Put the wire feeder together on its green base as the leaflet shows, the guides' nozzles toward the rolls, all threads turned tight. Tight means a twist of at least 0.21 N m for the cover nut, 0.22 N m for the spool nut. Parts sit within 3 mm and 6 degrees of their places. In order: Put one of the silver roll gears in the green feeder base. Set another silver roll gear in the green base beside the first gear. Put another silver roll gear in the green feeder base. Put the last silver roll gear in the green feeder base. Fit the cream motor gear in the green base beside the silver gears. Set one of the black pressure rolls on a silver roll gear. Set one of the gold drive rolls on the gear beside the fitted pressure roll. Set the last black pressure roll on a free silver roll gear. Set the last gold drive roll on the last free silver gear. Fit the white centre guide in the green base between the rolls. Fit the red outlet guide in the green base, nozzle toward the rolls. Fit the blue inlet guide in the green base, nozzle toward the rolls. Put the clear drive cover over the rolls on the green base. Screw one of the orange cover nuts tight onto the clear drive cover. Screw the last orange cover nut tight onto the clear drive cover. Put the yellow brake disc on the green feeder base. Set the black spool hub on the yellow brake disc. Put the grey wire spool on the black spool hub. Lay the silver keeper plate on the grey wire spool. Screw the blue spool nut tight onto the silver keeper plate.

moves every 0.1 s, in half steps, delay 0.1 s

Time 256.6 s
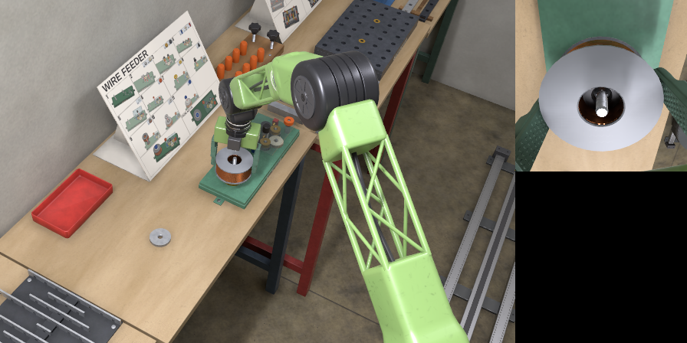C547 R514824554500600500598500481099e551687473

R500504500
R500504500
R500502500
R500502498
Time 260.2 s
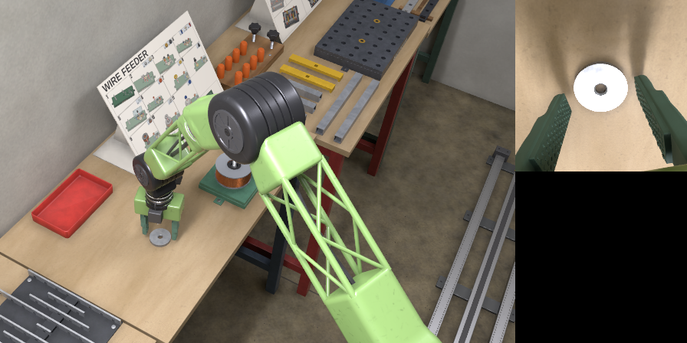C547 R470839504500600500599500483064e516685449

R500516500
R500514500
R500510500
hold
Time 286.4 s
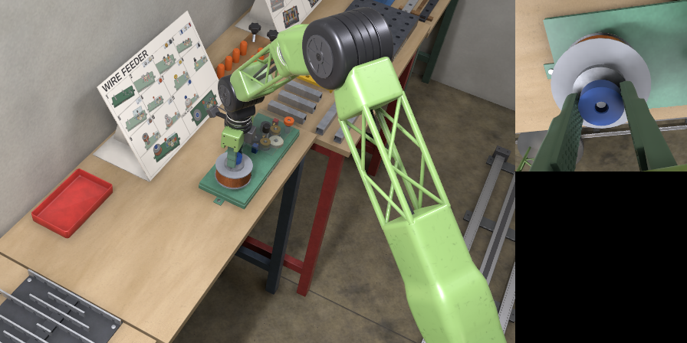C547 R514820554500600500542500591036e555673486

R500498498500580500500
R500498498500580500500
R500498498500580500500
R500498498500580500500
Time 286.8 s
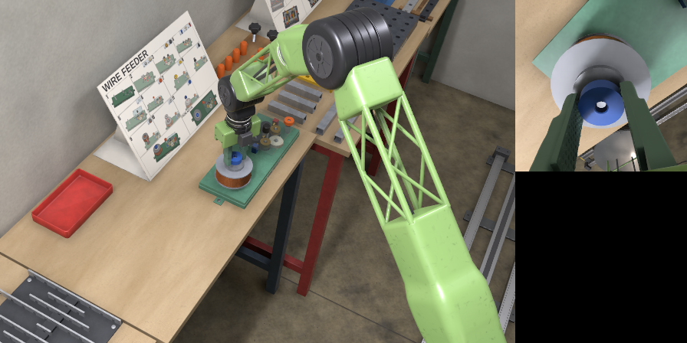C547 R514820554500600500587500550036e555673486

R500498498500580500500
R500498498500580500500
R500498498500582500500
R500498498500582500500
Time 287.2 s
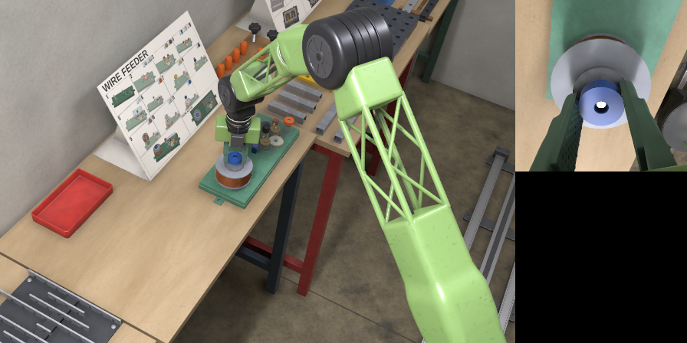C547 R514821554500600500600500491036e555673486

R498498498500580500500
R498498498500580500500
R498498498500580500500
R498498498500580500500
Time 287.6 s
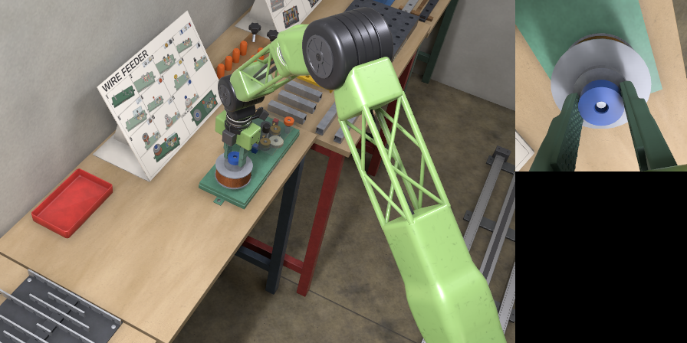C547 R514821554500600500576500435036e555673486

R498498498500580500500
R498498498500580500500
R498498498500582500500
R498498498500582500500
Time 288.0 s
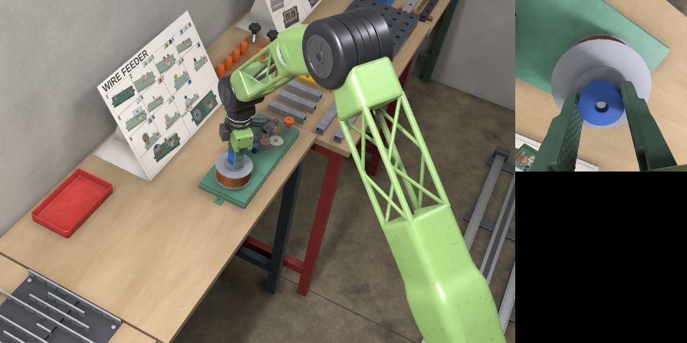C547 R514821554500600500524500403036e555673486

R498498498500580500500
R498498498500580500500
R498498498500580500500
R498498500500576500500
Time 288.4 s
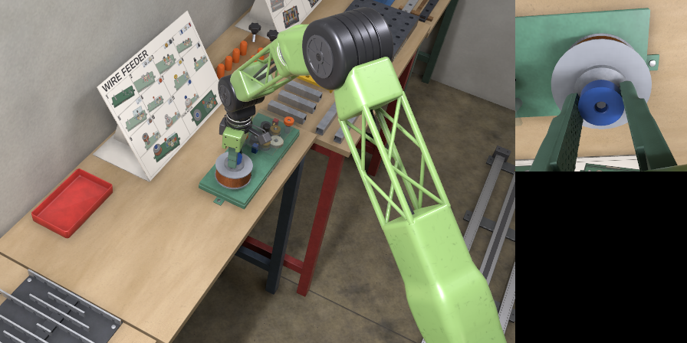C547 R514821554500600500464500407036e555673486

R498498500500566500500
R498498500500546500510
R498498500500520500508
R498498500500494500500
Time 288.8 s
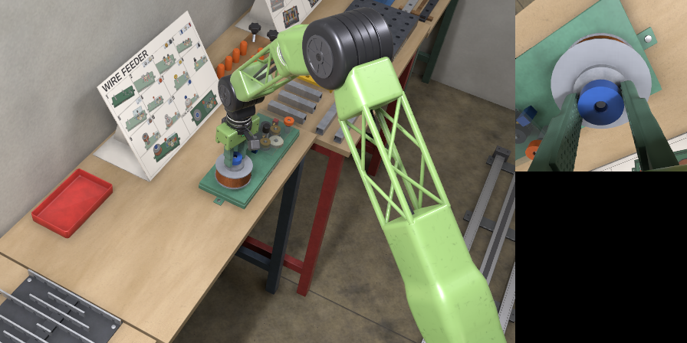C547 R514820554500600500429500430043e555673486

R500500500500468500500
R500502500500446500500
R500500498500430500500
R500500500500422500500
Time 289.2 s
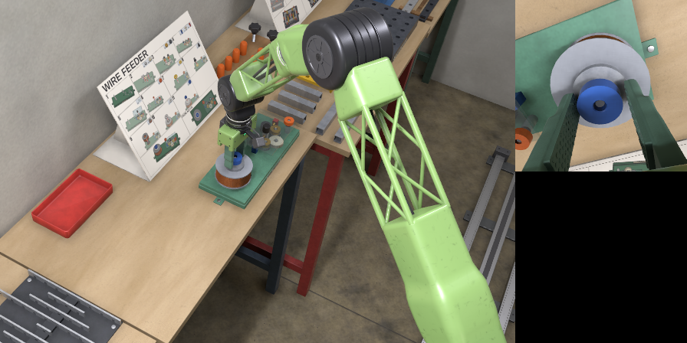C547 R514820554500600500452500412045e555673486

R500500500500420500500
R500500500500420500500
R500500500500420500500
R500500500500420500500
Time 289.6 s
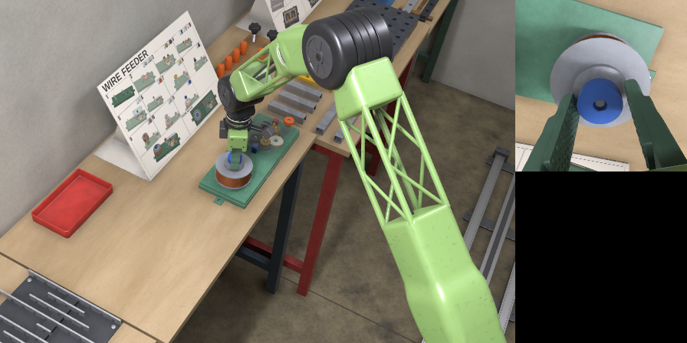C547 R514820554500600500511500401045e555673486

R500500500500420500500
R500500500500420500500
R500500500500420500500
R500500500500418500500
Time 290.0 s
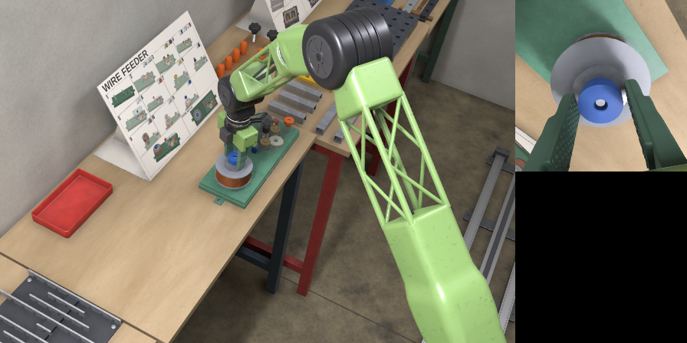C547 R514820554500600500566500425045e555673486

R500500500500418500500
R502500500500420500500
R500500500500420500500
R500500500500420500500
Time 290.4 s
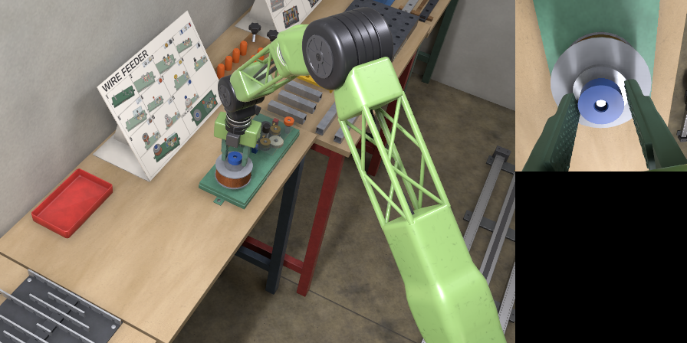C547 R514821554500600500598500478045e555673486

R500500500500420500500
R500500500500420500500
R500500500500420500500
R500500500500420500500
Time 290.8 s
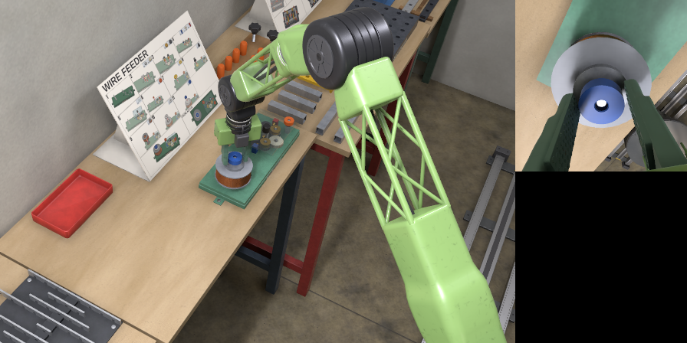C547 R514820554500600500592500538045e555673486

R500500500500420498500
R500500500500420498500
R500500500500420500500
R500500500500420500500
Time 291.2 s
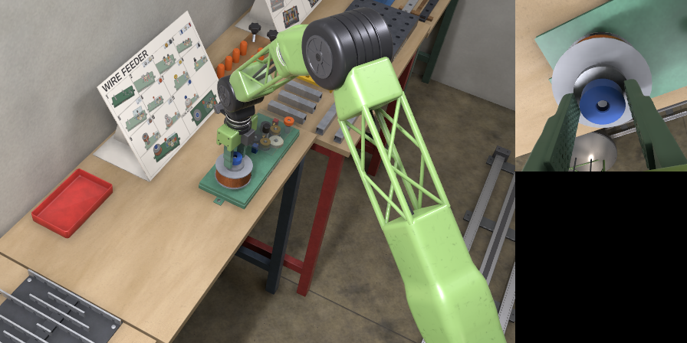C547 R514820554500600500554500584045e555673486

R500500500500420500500
R500500500500420500500
R500500500500420500500
R500500500500420500500
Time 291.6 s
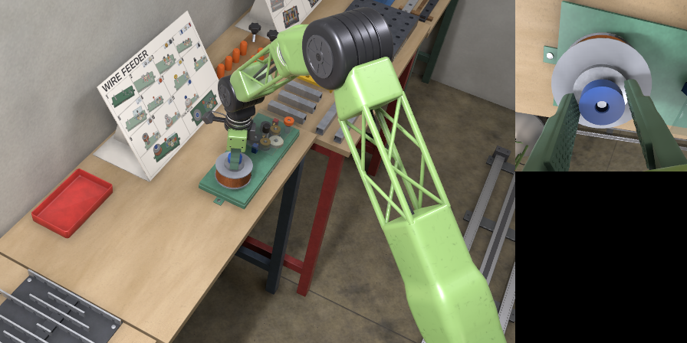C547 R514820554500600500495500600045e555673486

R500500500500420500500
R500500500500420500500
R500500500500428500500
R500500500500440500481
